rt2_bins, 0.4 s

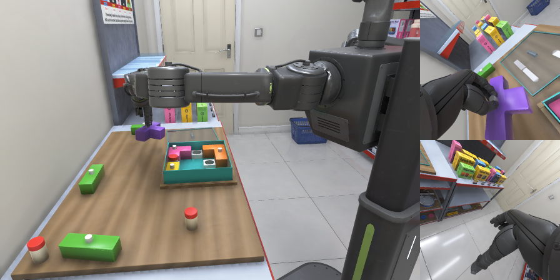R 417 -336 242, 0 0 -100, 100 0 0, 81, tips 13 -10 103, 18 89 104, 3 90 105, -11 90 102, -24 88 86. L 582 443 147, 1 1 -100, -94 35 0, 7, tips 13 -28 104, 20 -47 106, 5 -48 105, -8 -35 48, -18 -34 44. Base. Camera -367 704 490, 80 -45 -40, -49 -87 -2

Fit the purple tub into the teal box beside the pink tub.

0 128 128 128 128 128 128 0 128 128 128 128 128 128 128 128 128 128 128 128 128 128 128 74 88 128 128 128 30 255 128 128 128 128 128 128 128 128 128 128 127 127 128 127 127 128 128 128
